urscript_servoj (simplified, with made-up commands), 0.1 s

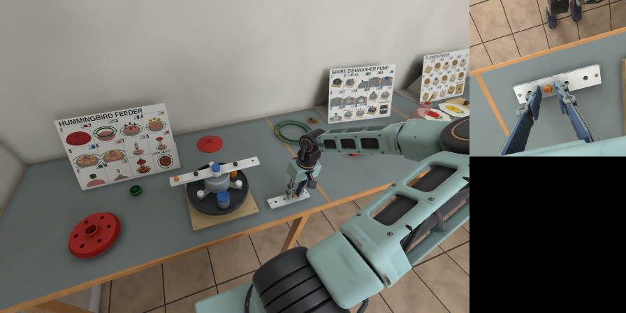R joints 85 62 60 115 108 -53 -164, 374 -269 34, 0 1 -100, 0 100 1, 30. Torso joints 438. Base. Camera -3 110 727, 67 -22 -71, -31 -95 0
servoj([1.4754, 1.0849, 1.0425, 2.0021, 1.8837, -0.9243, -2.8596])
rq_move(199)
set_torso([0.438])
set_base([0.000, 0.000, 0.0000])

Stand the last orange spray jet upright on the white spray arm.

rq_move(254)
set_base([0.000, 0.000, -0.0001])
